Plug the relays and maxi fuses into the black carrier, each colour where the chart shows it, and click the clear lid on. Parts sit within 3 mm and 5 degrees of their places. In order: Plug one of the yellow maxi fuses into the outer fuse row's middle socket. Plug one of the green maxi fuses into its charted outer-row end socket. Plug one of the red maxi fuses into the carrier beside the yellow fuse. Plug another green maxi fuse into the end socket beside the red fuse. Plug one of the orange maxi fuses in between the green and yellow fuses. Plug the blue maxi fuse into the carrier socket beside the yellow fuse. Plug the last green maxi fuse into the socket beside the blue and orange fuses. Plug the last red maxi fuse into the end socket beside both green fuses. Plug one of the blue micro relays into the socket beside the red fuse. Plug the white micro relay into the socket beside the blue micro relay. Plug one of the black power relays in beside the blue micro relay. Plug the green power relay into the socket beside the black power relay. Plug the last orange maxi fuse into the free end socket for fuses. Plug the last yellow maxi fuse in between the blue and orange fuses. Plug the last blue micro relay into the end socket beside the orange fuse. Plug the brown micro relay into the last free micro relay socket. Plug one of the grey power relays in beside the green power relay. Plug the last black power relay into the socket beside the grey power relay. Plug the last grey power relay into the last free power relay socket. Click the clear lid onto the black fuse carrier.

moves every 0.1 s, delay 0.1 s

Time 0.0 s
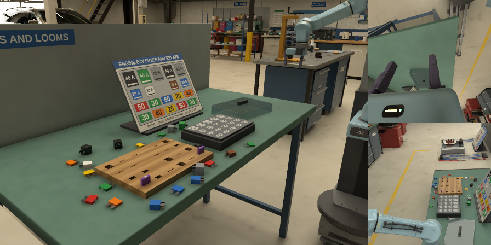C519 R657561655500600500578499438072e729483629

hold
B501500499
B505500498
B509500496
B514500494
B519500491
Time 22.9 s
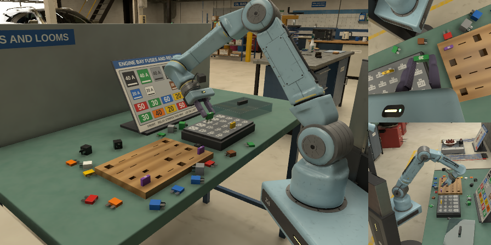C519 R522578487552565444427499432028e558500487

R515532512495491493500
R505532505
R501521501
hold
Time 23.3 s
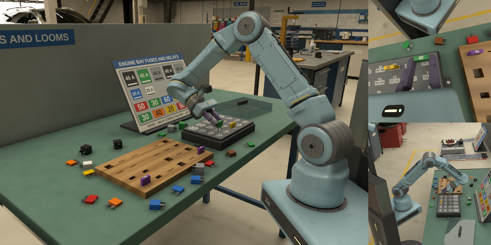C519 R530590493566553447437499422028e554509497

R500501500
hold
R499500500500500499500
hold
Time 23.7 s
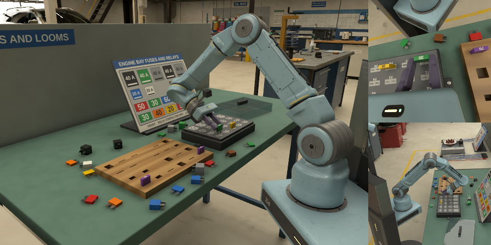C519 R530592493566553447437500422028e553510497

R500501500
hold
R500502500
R500504500
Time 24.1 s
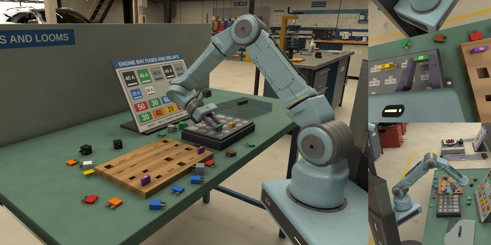C519 R530592493566553447437500422028e553511497

R500506500
R500506500
R500507500500499500500
R500508501
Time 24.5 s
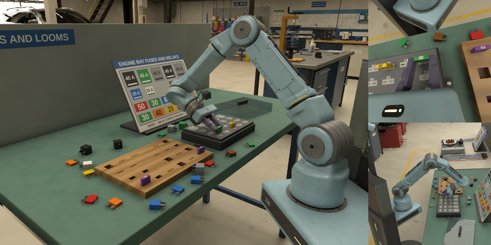C519 R529594493566553447437500422028e552512498

R500507501
R500508501
R501509501
R500504501
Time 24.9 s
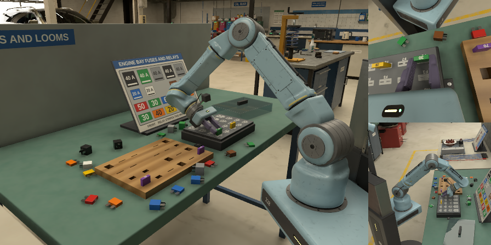C519 R529596493567552447438501422028e551513499

R500501500
R500499500
R500498500
hold
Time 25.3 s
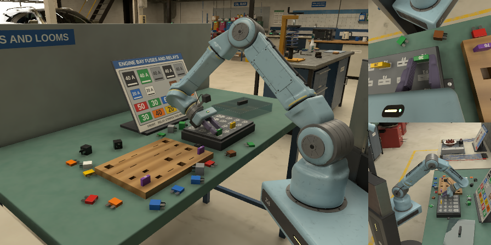C519 R530596493567553447438500422028e551513499

hold
R500500500500500500500
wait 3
R500500500500500500510
R500499500500500499508
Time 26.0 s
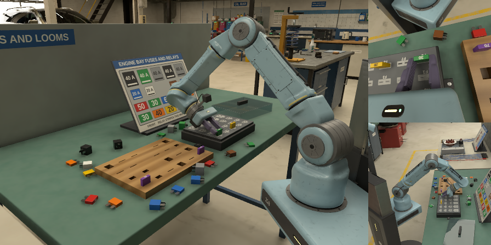C519 R530596493566553447438500422028e551512498

hold
R500499501
hold
R499500499
R497494499
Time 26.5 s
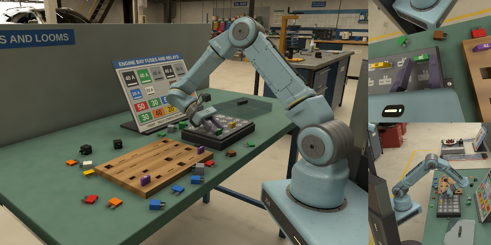C519 R529596493567553447438500422036e551513498

R491478499501500502500
R483467495504499505500
R473469482508496510500
R465478468510494514500
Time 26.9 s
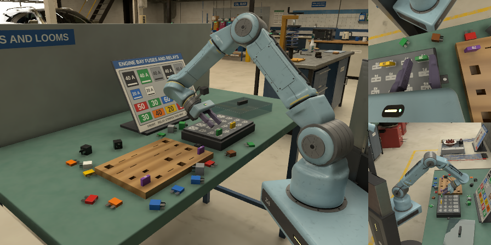C519 R526587492565556449438500421036e552508494

R461492459512494517500
R459502456514494520500
R458505453514494521500e498486468
R458505453513493522500
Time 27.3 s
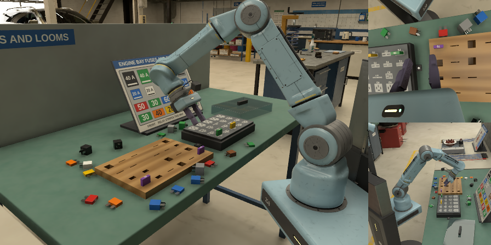C519 R509583476552579467446500416036e551500479

R458505454512493522500
R458504453512494522500
R459504453512494523500
R458505453511494524500
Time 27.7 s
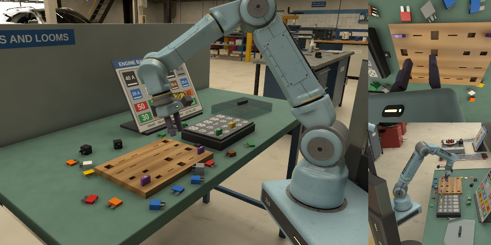C519 R492585455526596487455500411036e549496466

R457505453510493524500
R457505453510493524500e489501472
R458504453509494524500
R458504454508494524500
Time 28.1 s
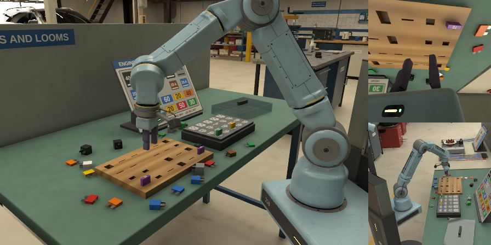C519 R473587435492600504464500407036e546495453

R458505454508493524500
R459508455508493524500
R462513458507494523500
R469520466505495518500
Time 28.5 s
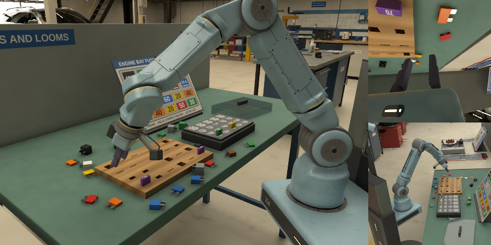C519 R456589414457589512474500404036e540498436

R479525479503497511500
R487524491501499506500e487515480
R494514498
hold
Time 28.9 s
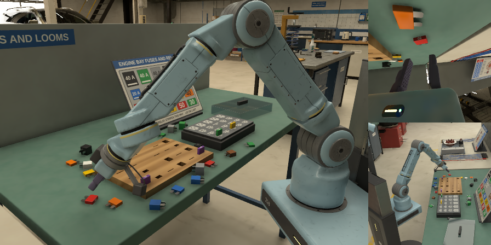C519 R446598404441580513478500402036e534505421

hold
hold
hold
R498508502501501500500
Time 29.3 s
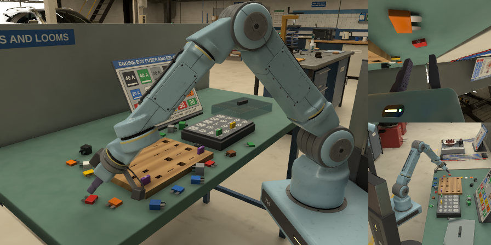C519 R446599404440579513478500402036e533505421

R495515503501502501500
R493520503
R493519502500501500500
R495515502
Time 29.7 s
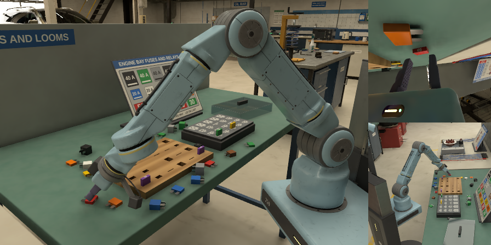C519 R443606405440579515477500403036e530508418

R497508501
hold
hold
hold
R500500500500500500483
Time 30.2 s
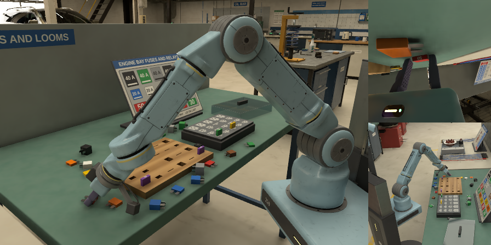C519 R442609405440579515476500403036e528511417

R500500500
hold
hold
hold
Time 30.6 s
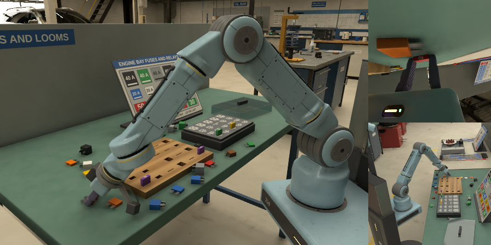C519 R442609405440579515476500403028e528511417

hold
R502491502
R504476505499500498500
R512467513498501495500
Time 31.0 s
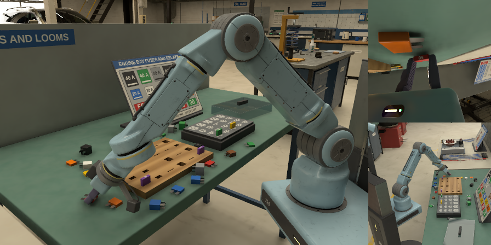C519 R443606406440579515476500403028e529510417

R522469524498503491500
R532478534497504487500
R539488540495504485500
R541494543495504484500
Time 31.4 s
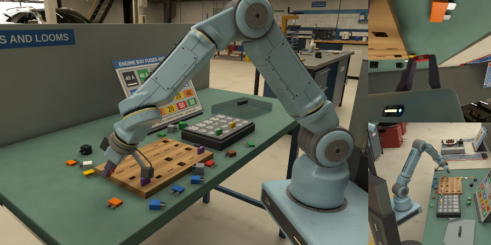C519 R453594417453587514472500404028e536501432

R542495544495504483500
R542496544494505483500e520490540
R542496544494505483500
R542496544494504483500
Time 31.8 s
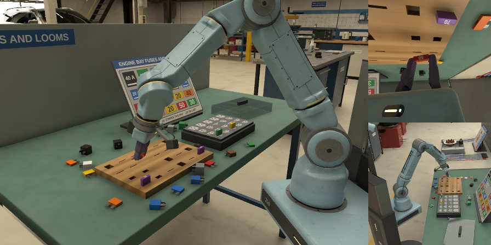C519 R471592436476597509465500406028e545495449

R542496543493504483500
R541495543493505484500
R542495544493505484500
R543495544493505484500
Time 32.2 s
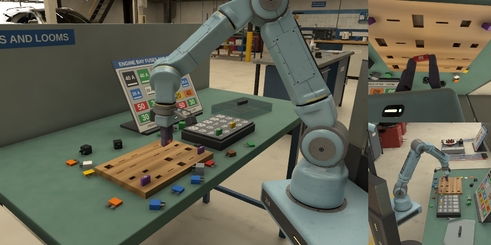C519 R489590455500600500459500409028e554492460

R543495545492505484500e515500523
R542495544492505484500e513502524
R542496544492505484500
R542495543492505485500
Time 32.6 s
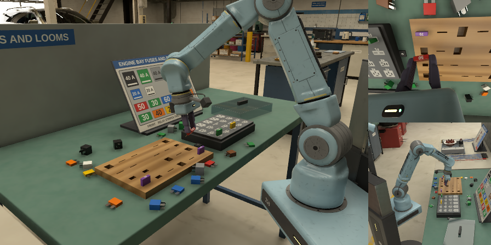C519 R507587474522597488452500412028e562491469

R542495544491505485500
R542495545491504484500
R542495545491504484500
R543495545491505485500
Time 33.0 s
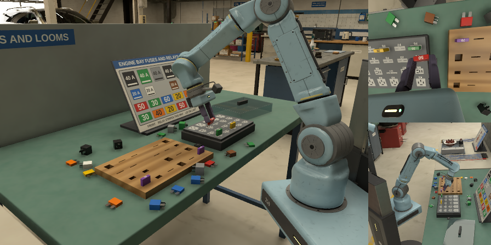C519 R524584493541587474447500415028e565493478

R543495544490505485500e506513530
R542495544490505486500e506515531
R541496543491504486500e505517529
R536501536492504488500
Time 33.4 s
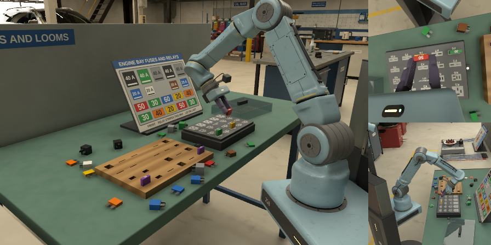C519 R542582512555572458440499420028e568498490

R526510527493503491500
R516519516496501494500
R507526507
R502522502500500499500
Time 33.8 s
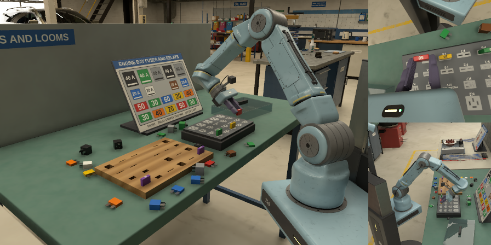C519 R552587522561562451438500422028e568505500

R500511500
hold
hold
hold
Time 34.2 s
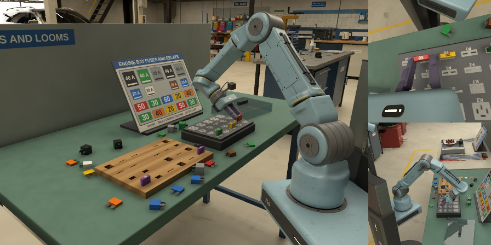C519 R552592522562562451438500422028e566508503

hold
R499501500
R499503499
R500505499
R500506500
R500506500
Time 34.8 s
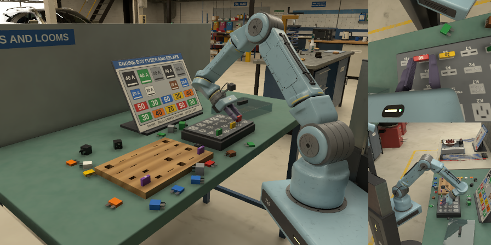C519 R552593521562562451438500422028e566509503

R500506500
R500507500
R500507500
R500508501
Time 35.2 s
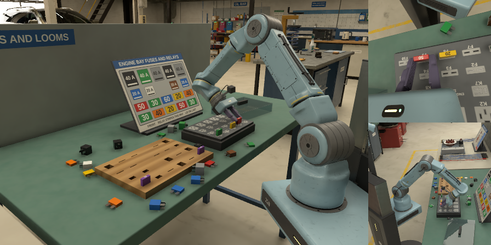C519 R552595521562561451437501422028e565510504

R500509501
R500506500
R500502500
R500499500
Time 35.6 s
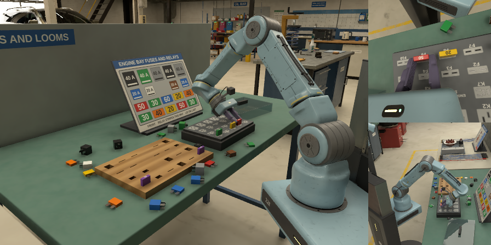C519 R552596521562561451437501422028e565511505

hold
R500498500
hold
hold
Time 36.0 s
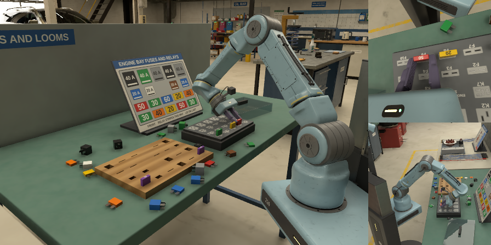C519 R552596521561562451438500422028e565510505

R500500500500500500500
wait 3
R500500500500500500510
R500499500500500500508
hold
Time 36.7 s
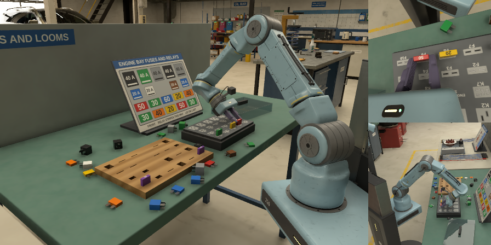C519 R552596521561562451438500422029e565510505

R500499501
hold
R499500500
R498499499
R496491501
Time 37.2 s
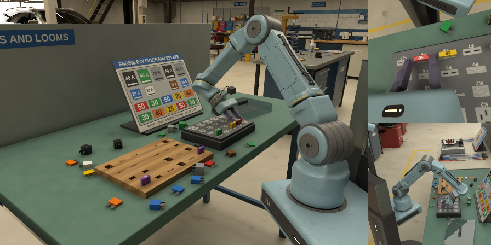C519 R552596521561562451438500422036e565510504

R494483504
R488483504502495502500
R481488503503489504500
R470496499505479509500
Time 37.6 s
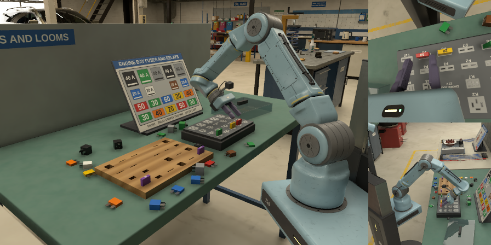C519 R549590522562563453440500420036e565508502

R460503498507470513500
R454506496507465516500e491492484
R451508497505463519500
R451508498501462520500
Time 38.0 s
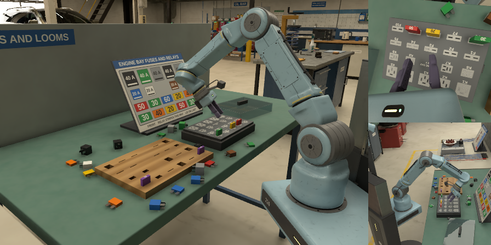C519 R533591522562577485476500403036e560505495

R451508497499462520500
R451507498497462520500
R450507498494462519500e503504508
R449508499491462517500e503511517
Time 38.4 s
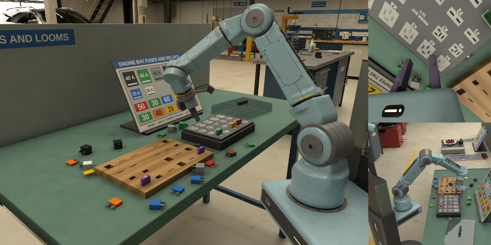C519 R511594520536592512533499406036e559503492

R451508500489463516500
R455507500488466514500
R460507501488470511500
R472509501491479507500
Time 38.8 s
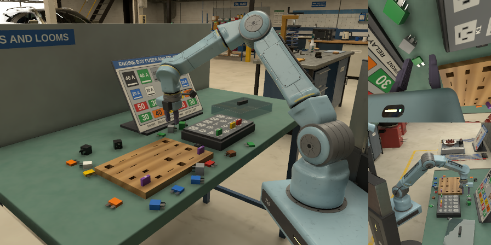C519 R490597519508599509578500437036e558510500

R485510500495489504500
R495507500498495502500
hold
R500501500
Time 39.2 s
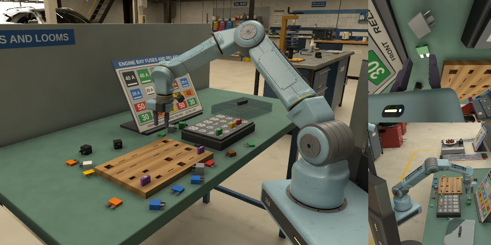C519 R482600519500600501589500455036e556516506

hold
hold
hold
R500507500499501500500
R500514499499502500500
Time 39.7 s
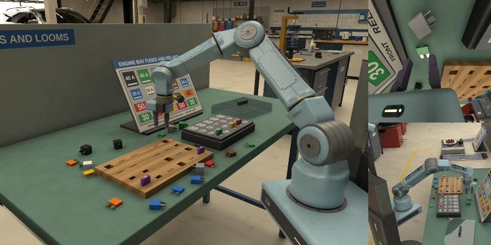C519 R482601519500600500589500455036e556517506

R500519499
R500519499500501500500
R500514500
R500507500
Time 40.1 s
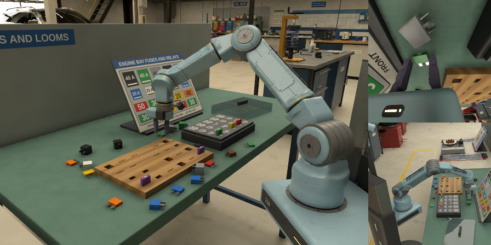C519 R482609519500600499588500453036e554520508

hold
hold
hold
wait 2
R500500500500500500483
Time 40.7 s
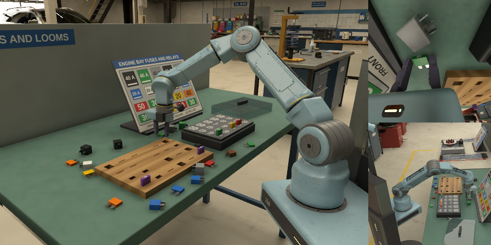C519 R482610519500600500588500453036e554520508

hold
hold
hold
hold
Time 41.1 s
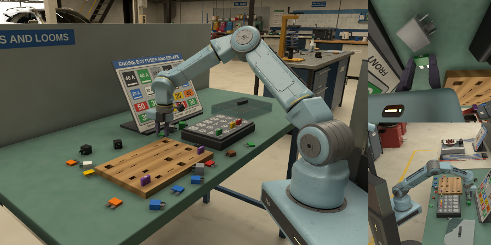C519 R482610519500600500588500453028e554520508

hold
R500493497500501500500e502498499
R500480494500503500500e505491494
R500474483500510500500e504483487
R498477468500519500500e500479480
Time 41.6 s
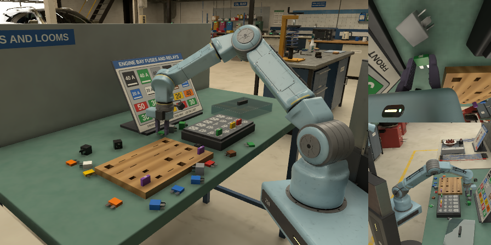C519 R482606518500600500587500451028e555519507

R497485454500526500500
R497491445500531500500
R497496446499531500500
R497502453499527500500
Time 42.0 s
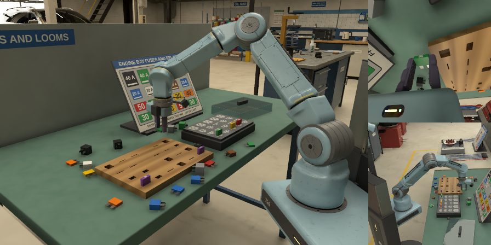C519 R482599500500600500564500423028e554509496

R498510466500520500500
R499518481500512500500
R499517492
hold
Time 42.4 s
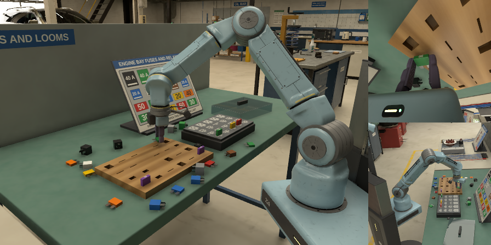C519 R481602484500600500537500407028e549506488

R500501499500500500500
hold
hold
R500500500500500500510
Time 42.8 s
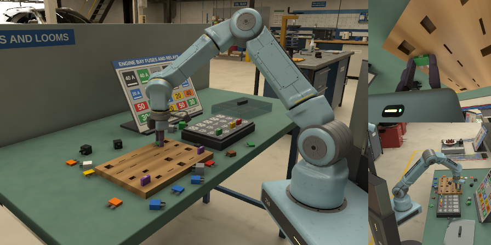C519 R481605484500600500536500407028e548507489

R500500500500500500507
hold
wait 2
R500500499
R500499498499500503500e505500504
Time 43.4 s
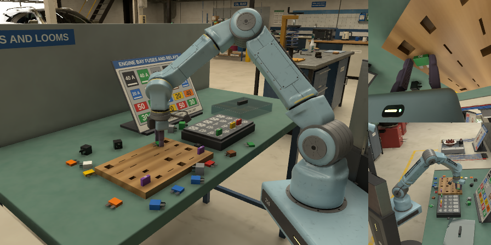C519 R481605484500600500536500407035e548507489

R500498499498500507500
R501498501495500513500
R500498500492500521500
R500498501490500526500
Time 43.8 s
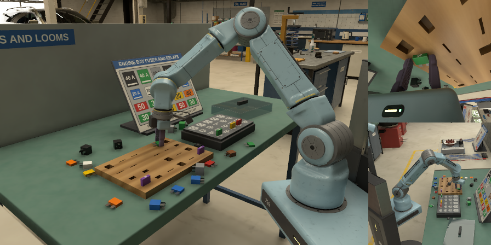C519 R481604483489599496537500407035e553506491

R500498501490500527500
R500499500491500523500
R501500500493500517500
R500501500496500510500
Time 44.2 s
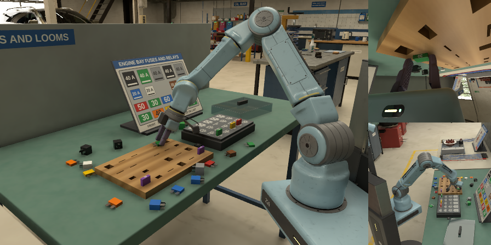C519 R481603483455587482537500407035e566507501

R500501500498500505500
hold
hold
hold
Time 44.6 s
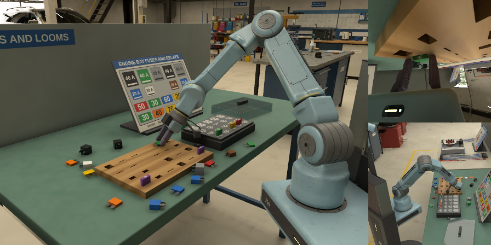C519 R481603483446582479537500407035e569508505

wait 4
R499500500500500500484
hold
hold
hold
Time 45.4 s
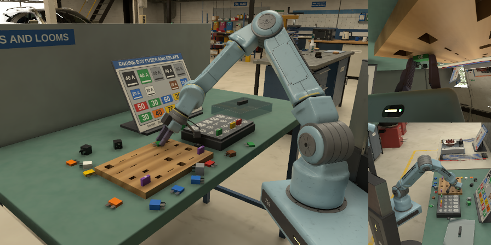C519 R481603483446582479537500407029e569509505

hold
hold
R502492500500501499500
R506477502501502497500
